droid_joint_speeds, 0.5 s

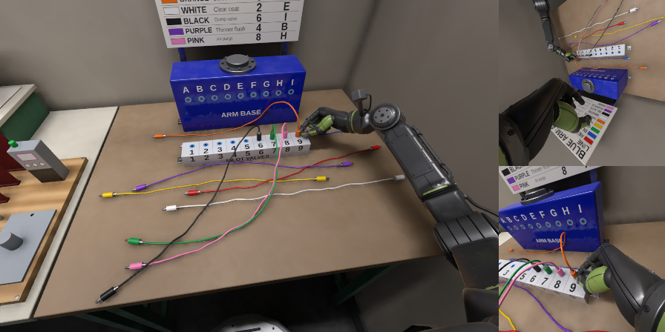R joints 38 42 -22 77 85 -57 18, 601 -246 57, 2 76 -65, 100 -2 1, 0, tips 16 43 121, 17 53 124, 7 45 62, -10 43 56, -22 42 51. L joints 124 13 -73 26 102 -97 -120, 630 162 482, 80 1 -60, 39 75 54, 14, tips 15 -26 125, 15 -67 125, 6 -44 75, -10 -40 66, -21 -39 59. Torso joints 388. Base. Head -8 49. Camera 100 -12 505, 65 -9 -75, -14 -99 0

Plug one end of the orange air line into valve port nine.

[-0.01, -0.01, -0.01, 0.00, -0.01, 0.02, 0.00, 1.00, -0.003, -0.035, 0.019, -0.007, 0.037, 0.022, 0.000, -0.002, 0.021, 0.000, -0.005, 0.018, 0.001, -0.005, 0.016, 0.00, 0.01, 0.00, 0.01, 0.00, 0.00, 0.00, 0.85, 0.000, 0.000, 0.000, 0.000, 0.000, 0.000, 0.000, 0.000, 0.000, 0.000, 0.000, 0.000, 0.000, 0.000, 0.000, 0.000, 0.000, 0.000, 0.000, 0.00, 0.00]
